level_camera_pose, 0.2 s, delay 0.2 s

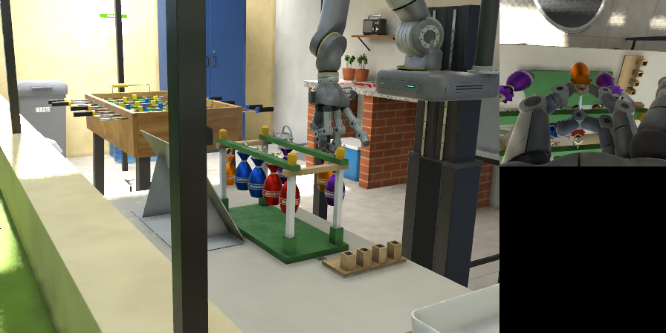R 230 295 1528, 4 100 -8, 48 -9 -87, 20, tips 0 -26 176, 30 126 155, 0 18 179, -30 -25 119. Base. Camera 551, 0 23 97, 100 -1 0
R557574632504600492548491413020t500500500i500500500m500500500r500500500 B500500500

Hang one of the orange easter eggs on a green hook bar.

R551575628504600492548492413006t500510497m500485494r500500501
